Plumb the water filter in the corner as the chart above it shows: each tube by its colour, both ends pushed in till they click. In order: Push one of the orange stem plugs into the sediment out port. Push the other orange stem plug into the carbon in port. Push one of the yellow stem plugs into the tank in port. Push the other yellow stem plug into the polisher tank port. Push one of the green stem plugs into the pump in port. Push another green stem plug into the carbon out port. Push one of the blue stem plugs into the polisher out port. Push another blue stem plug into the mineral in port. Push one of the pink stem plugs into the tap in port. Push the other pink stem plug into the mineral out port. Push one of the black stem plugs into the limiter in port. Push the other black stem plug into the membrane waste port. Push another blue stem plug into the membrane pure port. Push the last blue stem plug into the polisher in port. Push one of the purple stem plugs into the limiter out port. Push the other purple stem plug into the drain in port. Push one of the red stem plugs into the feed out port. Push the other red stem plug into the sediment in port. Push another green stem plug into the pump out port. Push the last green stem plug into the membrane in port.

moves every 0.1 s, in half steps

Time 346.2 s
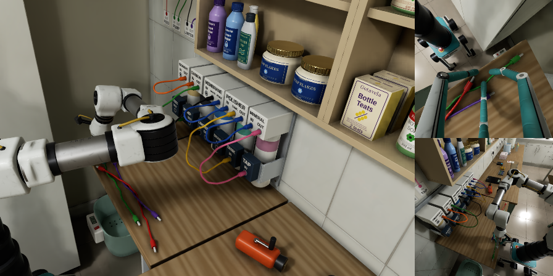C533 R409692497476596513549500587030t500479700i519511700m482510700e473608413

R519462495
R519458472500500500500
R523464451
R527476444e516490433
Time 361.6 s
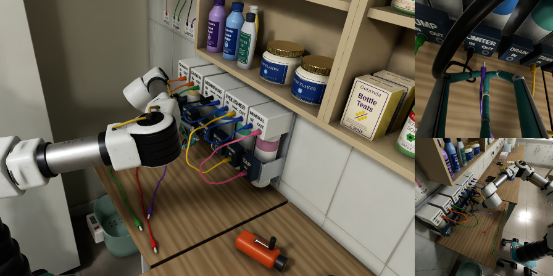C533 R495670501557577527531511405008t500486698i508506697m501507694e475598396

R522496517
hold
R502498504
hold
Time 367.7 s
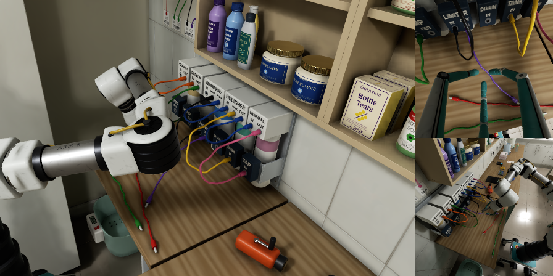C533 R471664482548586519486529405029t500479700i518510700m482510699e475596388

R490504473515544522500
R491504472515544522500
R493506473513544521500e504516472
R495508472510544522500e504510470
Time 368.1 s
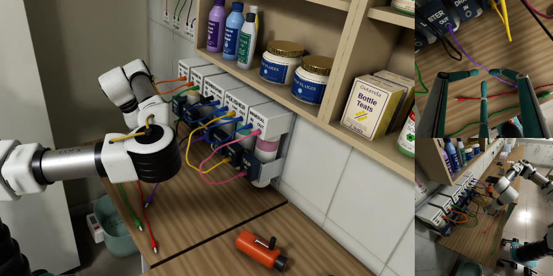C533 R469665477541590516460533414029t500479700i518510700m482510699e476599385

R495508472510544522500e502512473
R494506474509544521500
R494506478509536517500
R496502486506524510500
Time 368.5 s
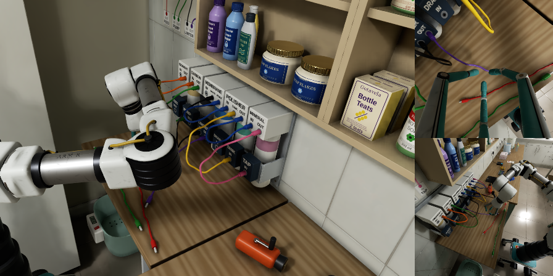C533 R468667472534593512438532428029t500479700i518510700m482510699e476601381

hold
hold
hold
hold
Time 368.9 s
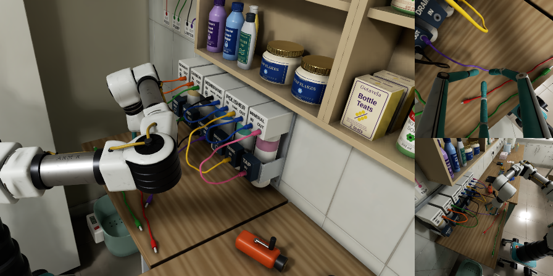C533 R468667472533594512434532432029t500479700i518510700m482510699e476601380

R496502491501514505500
R496504484505528512500
R495508476506540517500
R497508473506544517500
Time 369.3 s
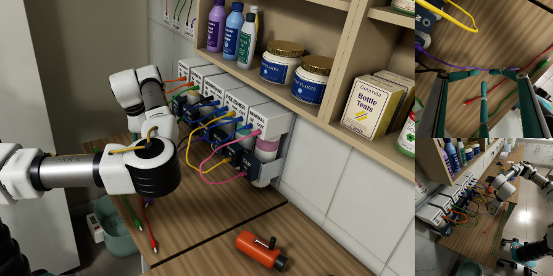C533 R468669469528595510423529443029t500479700i518510700m482510699e476603379

R497508473506546517500
R497508473503546518500
R495508472503548518500
R495508472502548517500
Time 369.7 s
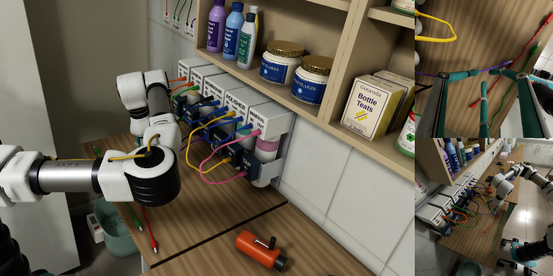C533 R467670464521598506409521465029t500479700i518510700m482510699e476605375

R495508472503548515500
R495508472501548514500
R495510472500548516500
R495512472498548515500
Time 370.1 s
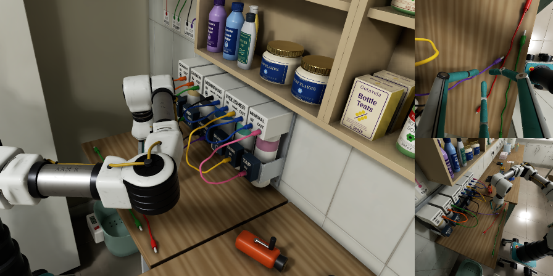C533 R466672459513599502401513491029t500479700i518510700m482510699e476607372

R495514472498548515500e498510476
R495516472496548514500
R496520475496548514500
R494524478496548514500
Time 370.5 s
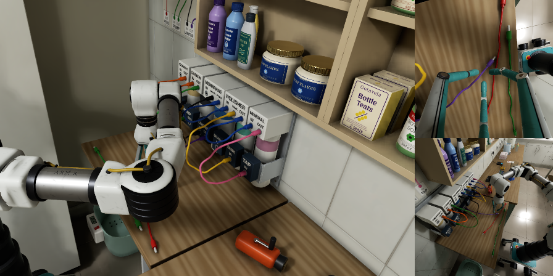C533 R465675455505600499402506517029t500479700i518510700m482510699e476609369

R496530479495546513500
R495534481494544510500
R494536483495534509500
R493538489497522505500
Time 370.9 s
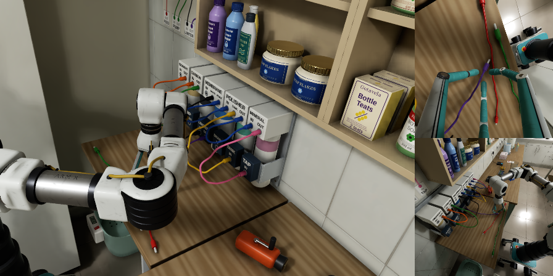C533 R465681452499600496408500538029t500479700i518510700m482510699e476612367

R493530492
R496520495
R497510498500502500500
hold
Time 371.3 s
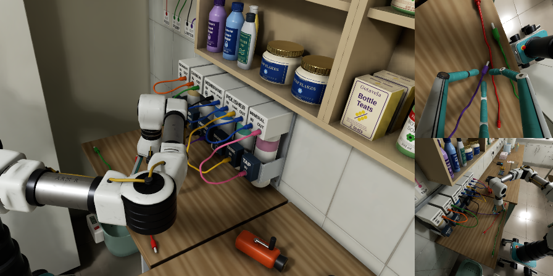C533 R464684451498600495409500541029t500479700i518510700m482510699e476614366

hold
hold
hold
R496504500506498497500
R494510499512494495500
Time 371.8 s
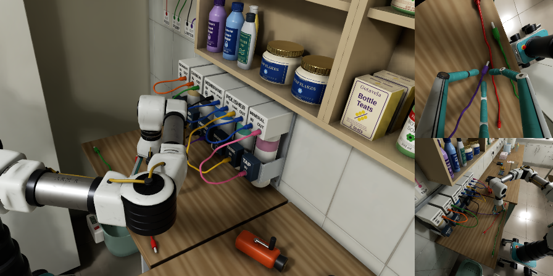C533 R464685451498600497409500541029t500479700i518510700m482510699e476614366

R492514498518492492500
R493514496521490491500
R493514496523490492500
R493514496523490492500
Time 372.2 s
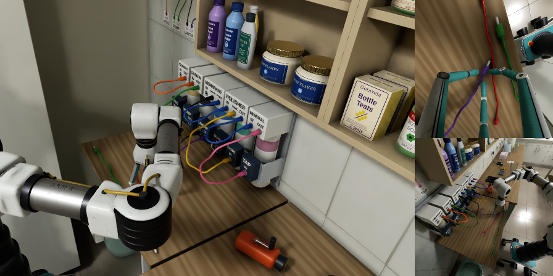C533 R464688451502600508407499536029t500479700i518510700m482510699e474616359

R493514496520492493500
R493514496518492492500
R495518497515494495500
R495524497512494495500
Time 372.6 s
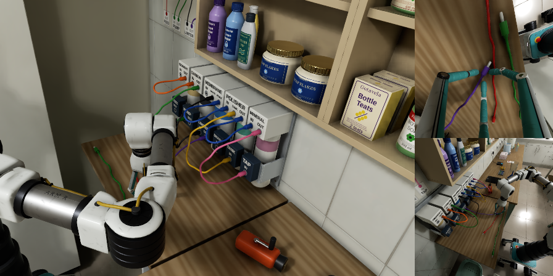C533 R463691451506598518405500532029t500479700i518510700m482510699e472618351

R493524489
R491518483
R490510485501500498500
hold
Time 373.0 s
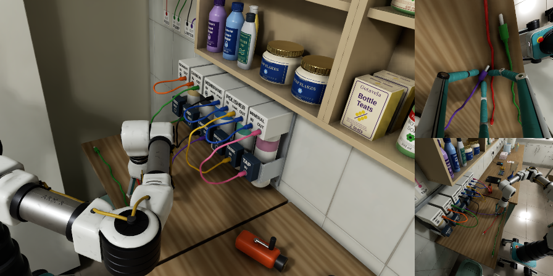C533 R463693449506598520405500531027t500479700i514510699m482510699e471620347

Ri503500501
Rt500502500i503499501m502499500
Rt500505498i498497499m506497498
Rt500503500i502499501m502499500
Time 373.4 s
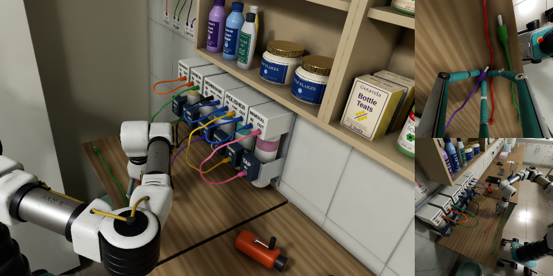C533 R462694449507598520405500531020t500483699i512509698m486508699e470620347

Rt500504500i499498501m503498500
Rt500498501
Ri499497501m504498500
Ri498497501m499500500
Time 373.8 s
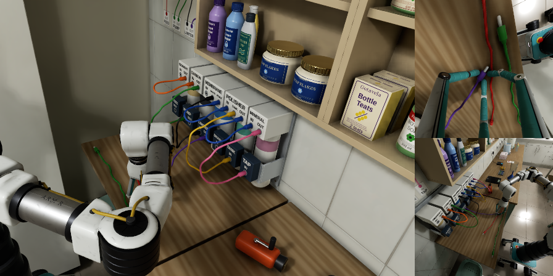C533 R462693449506598520405500531019t500481700i512509699m488507699e470620347

hold
Ri497496500
Ri497496500m499501500
R499500502t500502500i500499500m501500500
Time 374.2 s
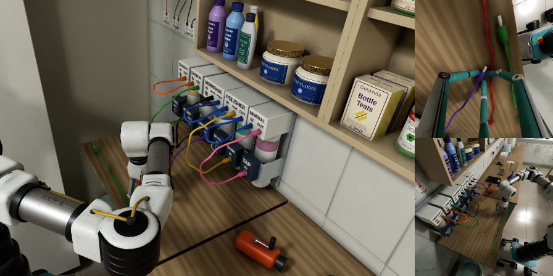C533 R462694449506598520405500531019t500480700i509506699m485508699e470620347

Rt500515495i484490493m517490494
Rt500528489i469481483m533481484
Rt500536484i461475475m539476477
Rm534478479
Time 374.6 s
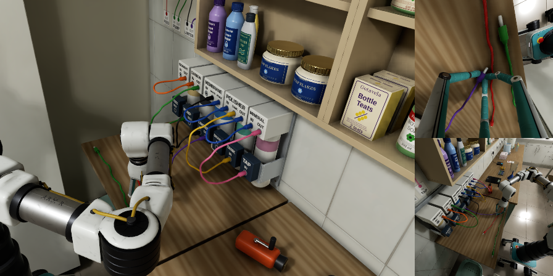C533 R463694449507598520405500531007t500485698i502506697m495506697e470620347

hold
hold
hold
hold
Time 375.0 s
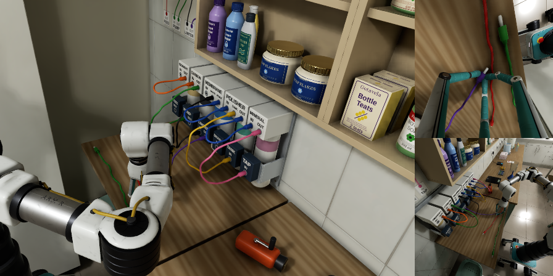C533 R463694449507598520405500531007t500485698i501506696m494506697e470620347

hold
hold
hold
hold
hold
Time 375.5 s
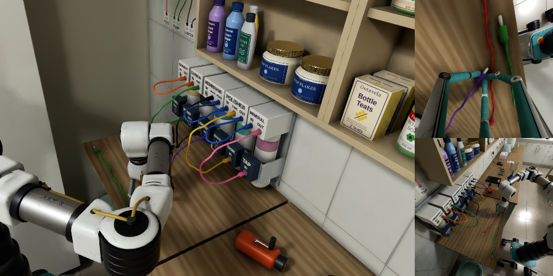C533 R463694449507598520405500531007t500485698i501506696m494506697e470620347

hold
hold
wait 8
R499484502498496499500
R499472502498492499500
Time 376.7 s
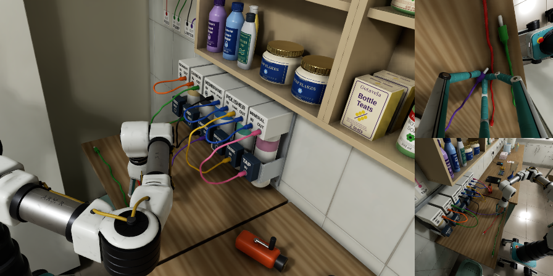C533 R463694449507598520405500531007t500485698i501506696m494506697e470620347

R501468505494486499500
R503474506492482498500e505484515
R507480508490476497500
R510484510490472497500
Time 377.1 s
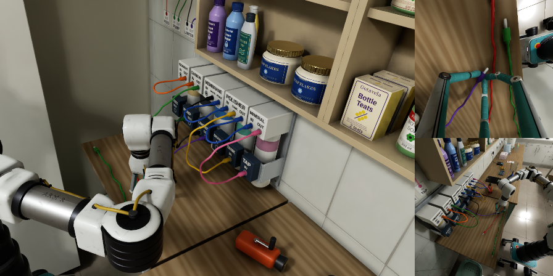C533 R464690449506598517403502522007t500485698i501506696m494506697e471618350

R514490512488468497500
R517494514488468497500
R519496515488466497500
R519496515488466497500
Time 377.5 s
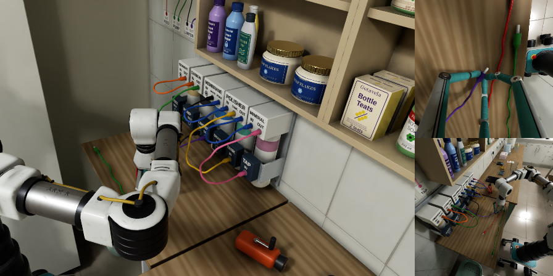C533 R466689451504599511400504505007t500485698i501506696m494506697e473617355

R519498515487466499500
R520498518487466499500
R520500518488466500500
R520500518488464500500
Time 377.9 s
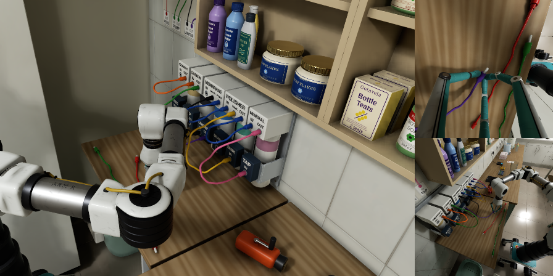C533 R470689453503600505401504486007t500485698i501506696m494506697e475616361

R517502514488466500500
R515504513488466500500
R512506511490470501500
R508506509492476502500
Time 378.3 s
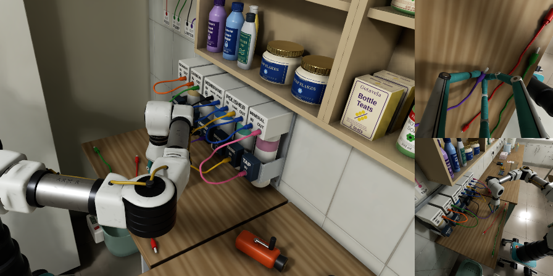C533 R473690455502600499405501468007t500485698i501506696m494506697e476616367

R506508506493480500500
R504512505493482500500
R502518504496486500500
R501524503497490501500e500506507
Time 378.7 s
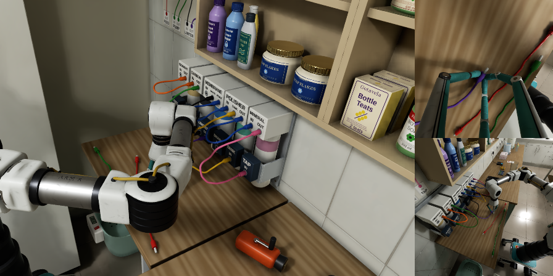C533 R474692455501600495409499458007t500485698i501506696m494506697e477617370

R499520502
hold
hold
hold
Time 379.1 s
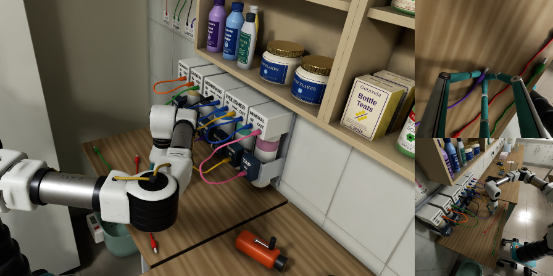C533 R474695455501600495410499456007t500485698i501506696m494506697e477617370

hold
Rt500518494i482487491m518488491
Rt500499500i500500501m500500501
Ri501500500m499500500
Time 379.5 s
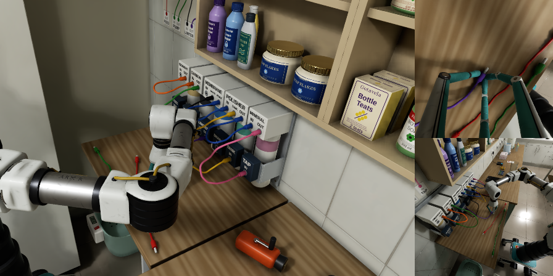C533 R474694455501600495410499456011t500483698i502508698m493507698e477617370

Rt500499500i501500500m499500500
Rt500499500i501500499m499500499
Rt500498500i502500499m499500499
Rt500492501i513504501m492503501
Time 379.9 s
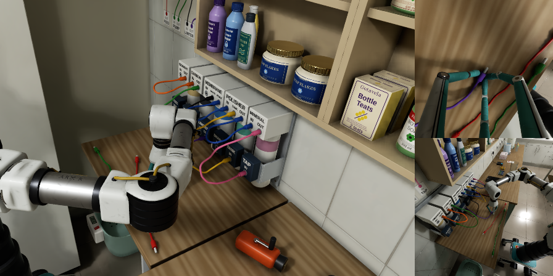C533 R474695455501600495410499456014t500481698i505509697m491508697e477617370

Rt500491501i518504502m488504502
Rt500490501i513503502m491503502
Rt500492501i504500501
Rt500499501i500499501
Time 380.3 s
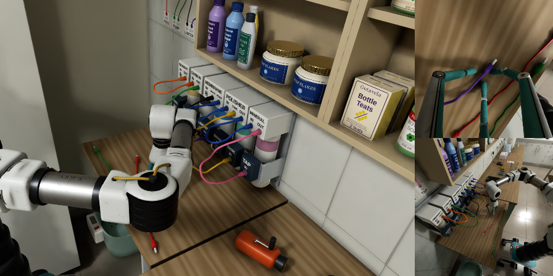C533 R474694455501600495410499456035t500472699i520512699m482511698e477617370

Rt500505499i494496498m504497499
Rt500517495i480488492m519489493
Rt500527491i469481486m531482486
Rt500497502i509505503m491505503
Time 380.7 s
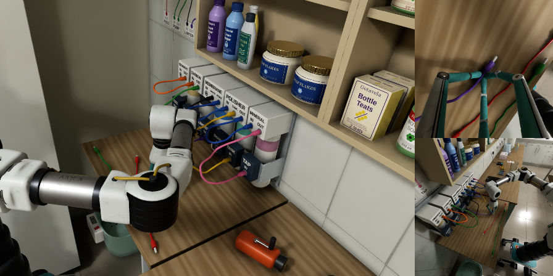C533 R474695455501600495410499456001t500487695i504503694m497502693e477617370

Rt500489505i518510507m482511507
Rt500488505i521511507m480512507
Rt500494502i507503501m492505502
R497494501i499499499m495503501
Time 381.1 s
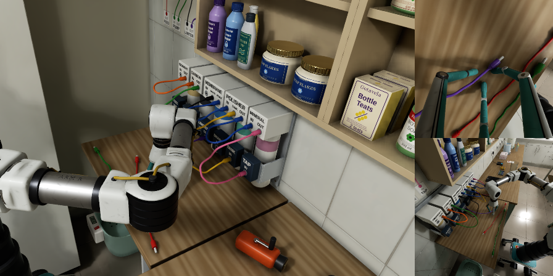C533 R474694455501600495410499456035t500477700i523513700m481511699e477617370

R496478502497500501500m496502501
R495464504494504499500
R494462506489510498500t500501500m500499500
R492474507483516497500t500503499i499500500m502499499
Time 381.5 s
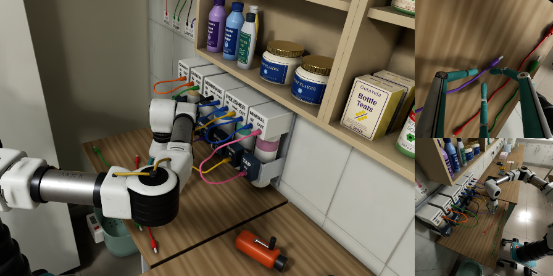C533 R474690456501600492409498458036t500476700i520512699m478513700e477615372

R493484508479520497500t500509498i491495498m510494497
R493490508477522496500t500502500i499500500m502499500
R493492508477524496500i501500501m500500501
R494492506475524495500
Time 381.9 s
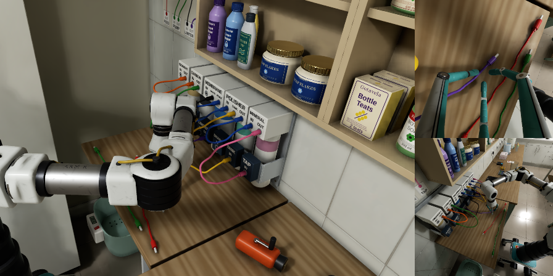C533 R473688456501598480405495470030t500479700i518510700m481511700e477614381

R494494506475522495500t500499500e498486559
R493494508476522493500e496476560
R493494508477522491500e493462561
R493494508477522491500e490458561
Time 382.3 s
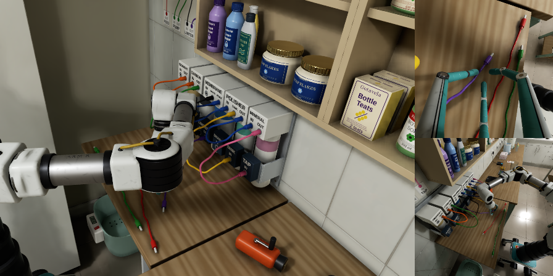C533 R472688456501594467402495483031t500478700i519510700m481511700e477610391

R493494508477522491500e488460560
R493496508477522491500e486460561
R493496508476522489500e483462566
R492494507476520489500e479458569
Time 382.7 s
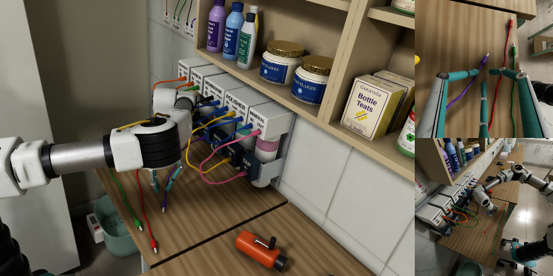C533 R472687456500589455400498495031t500478700i519510700m481511700e475604401

R492494507477520487500e479468564
R492494507477520487500e479480564
R491496508477520487500e482500559
R491496508477518487500e482506555
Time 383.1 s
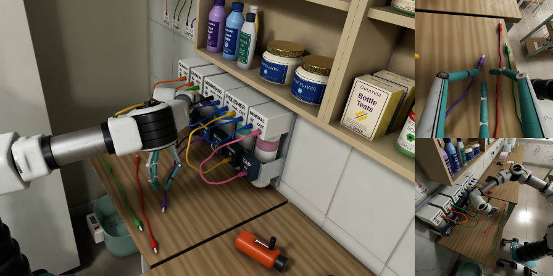C533 R471686457501583444400505506031t500478700i519510700m481511700e472599411

R491498508481516489500e484506548
R493496505484512491500e484498539
Re487488527
hold
